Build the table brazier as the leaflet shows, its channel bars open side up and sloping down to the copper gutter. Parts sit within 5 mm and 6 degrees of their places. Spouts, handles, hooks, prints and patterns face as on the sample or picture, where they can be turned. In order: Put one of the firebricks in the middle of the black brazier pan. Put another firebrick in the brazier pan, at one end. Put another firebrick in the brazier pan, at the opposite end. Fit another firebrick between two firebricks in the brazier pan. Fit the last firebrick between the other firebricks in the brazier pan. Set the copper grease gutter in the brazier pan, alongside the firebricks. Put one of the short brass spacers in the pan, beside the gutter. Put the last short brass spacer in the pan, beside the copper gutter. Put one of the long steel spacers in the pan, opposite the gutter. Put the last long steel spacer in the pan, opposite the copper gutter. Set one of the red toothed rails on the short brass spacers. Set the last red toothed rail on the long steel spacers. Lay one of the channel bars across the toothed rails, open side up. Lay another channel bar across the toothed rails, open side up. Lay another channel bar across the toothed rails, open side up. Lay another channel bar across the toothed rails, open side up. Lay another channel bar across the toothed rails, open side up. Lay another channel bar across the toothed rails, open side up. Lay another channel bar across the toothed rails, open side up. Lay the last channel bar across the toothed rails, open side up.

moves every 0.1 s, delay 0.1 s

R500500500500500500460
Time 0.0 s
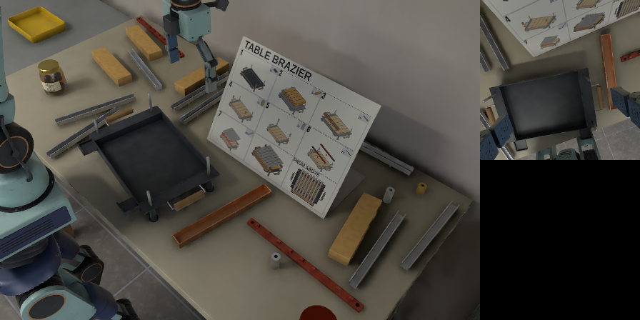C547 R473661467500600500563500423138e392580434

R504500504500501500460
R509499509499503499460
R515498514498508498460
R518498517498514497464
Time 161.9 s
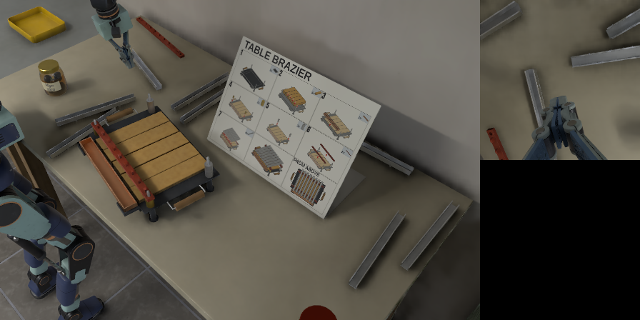C547 R412713560514598510420517442000e369591492

R506505552502500497500
R507506551502500497500
R508505551502499497500
R509506552503500497500
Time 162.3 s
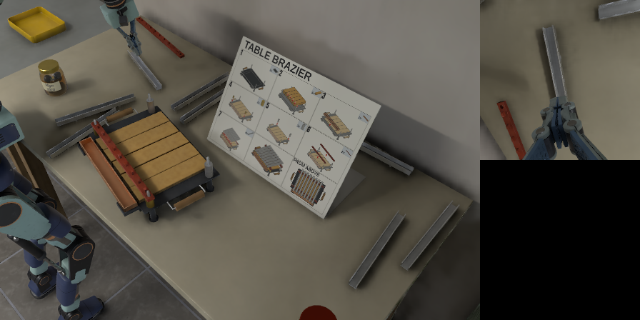C547 R414716583518598512421522442000e375599506

R510506551503500497500e509525531
R510505551
R510505551502500497500
R510506552503500497500
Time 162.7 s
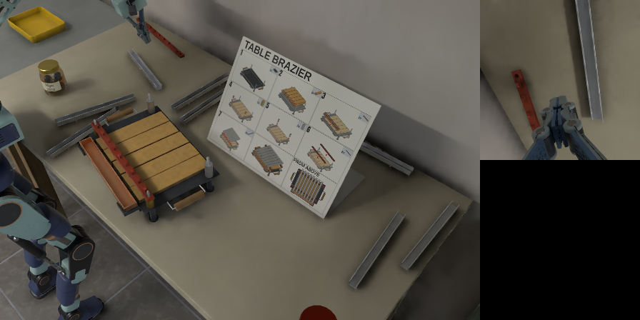C547 R419718606520597515422525442000e379611521

R510506552503499497500
R511506550
R509508547502500498500
R508511541
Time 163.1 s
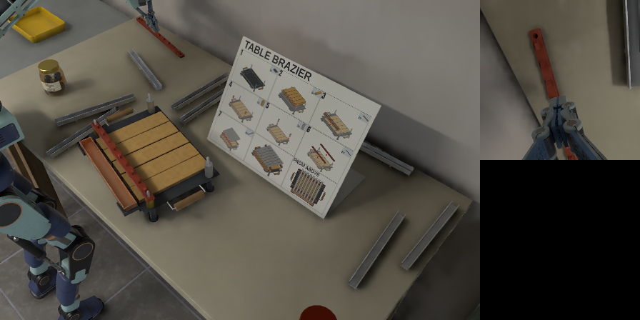C547 R423721628523596517423529443000e379627538

R506512529
R504512515
R503507505
hold
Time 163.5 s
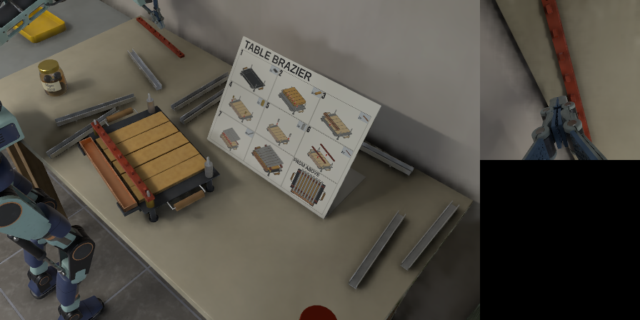C547 R426726641524595517423530443000e375642549

R501499500
hold
hold
hold
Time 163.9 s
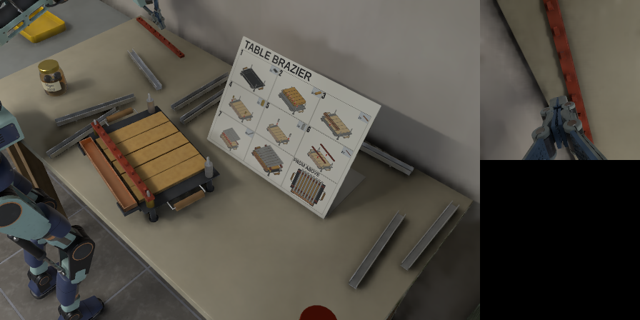C547 R426727641525595518423531443000e375643550

R501506502
R502512504
R503516505
R503515504
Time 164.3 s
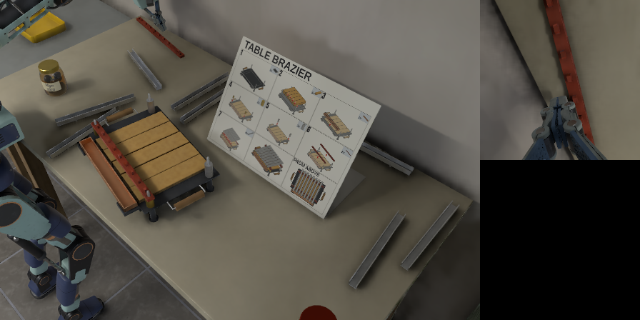C547 R427730642525595518423530443000e375645551

R502513503
R502511503
hold
hold
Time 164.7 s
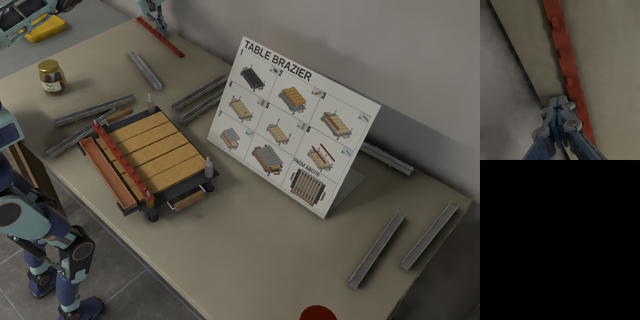C547 R428736644524595518423530443000e374651553

R501500500
hold
hold
R496499498e505494494
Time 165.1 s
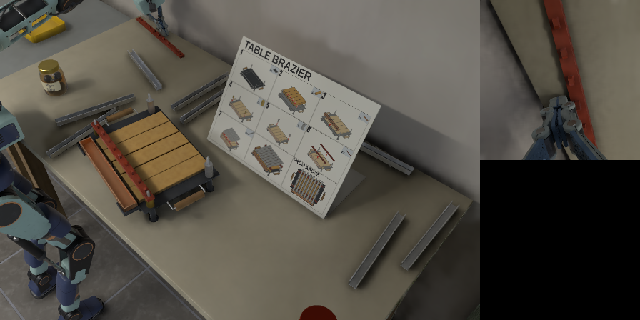C547 R428736644525595518423531443000e374652553

R493499495e506486491
R489499491e505477489
R485500488e504473488
R481500485e503472487
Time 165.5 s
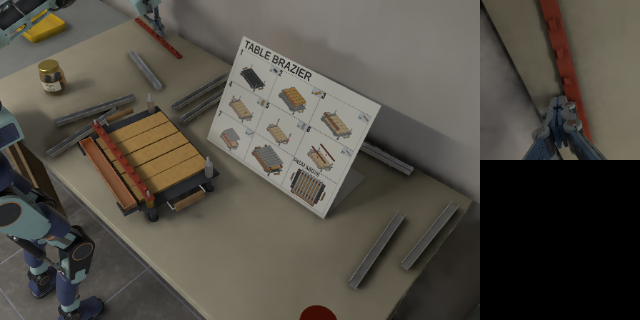C547 R424736641525595518424531443000e376646550

R479500483
R479500483
R480500485
R483501488
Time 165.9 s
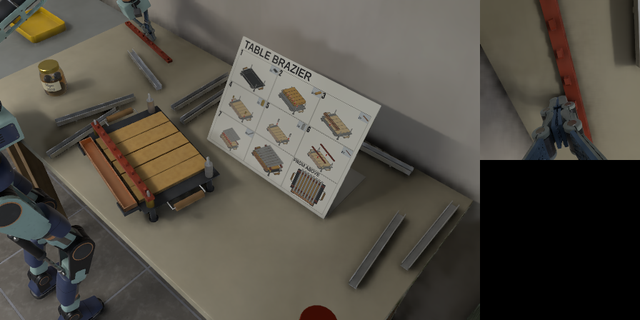C547 R415736634525595519424531443000e376634545

R489501491
R494501495
hold
R500500500
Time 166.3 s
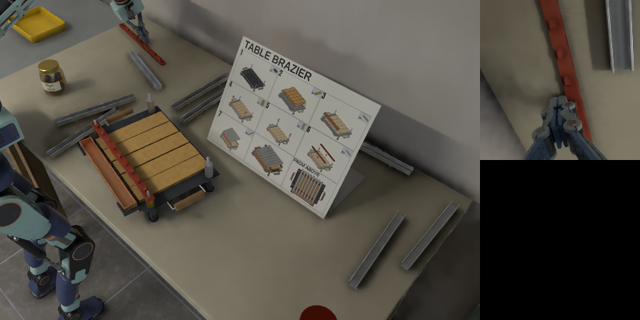C547 R411736631525595519424531443000e375628543

hold
R500499500
R500493500
R500488500499500501500
R499486499496500505500
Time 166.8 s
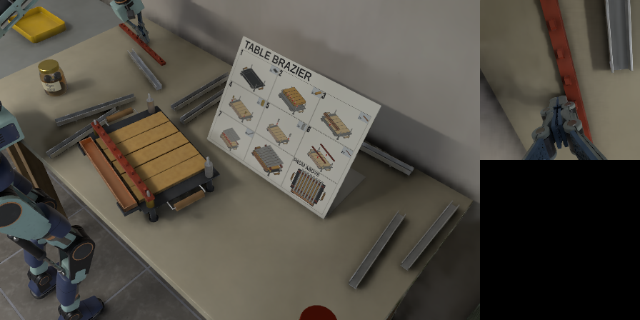C547 R411735631525595518424531443000e375628542

R498488498492500510500
R497490497490500513500
R496491495490500514540
R495493493492500511540
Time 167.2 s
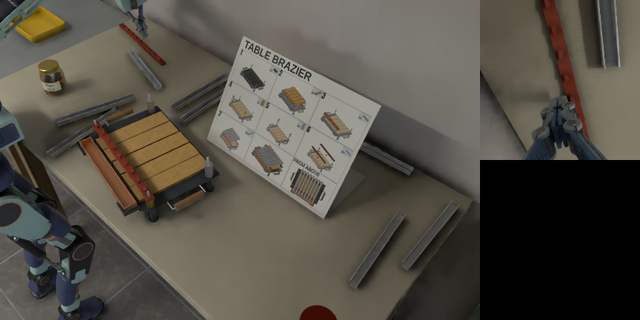C547 R410729630512599509421515441000e377634544

R495494492494500507540
R496497495497500503532
hold
R500500500
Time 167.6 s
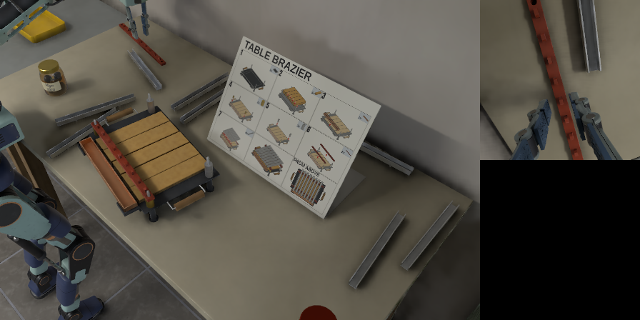C547 R408726627500600500420500440039e377640547

hold
R500501500
R499506502
R498512503
R498517503
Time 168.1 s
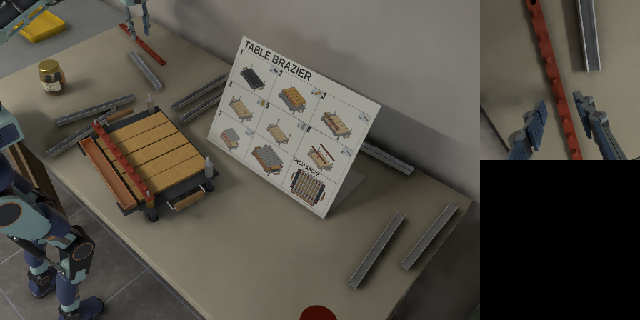C547 R408727627500600500420500440043e377640548

R499518501e504511501
R500515500
R500511500
R500505500
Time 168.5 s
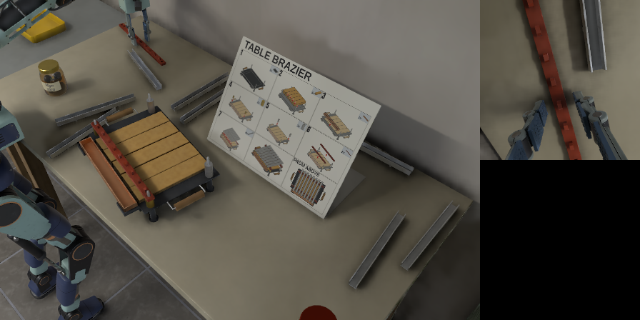C547 R408735628500600500420500440043e377645548

hold
hold
R500500500500500500465
hold
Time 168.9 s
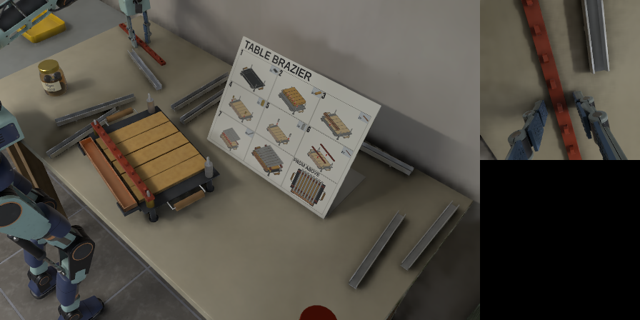C547 R408736628500600500420500440043e378645548

hold
hold
hold
hold
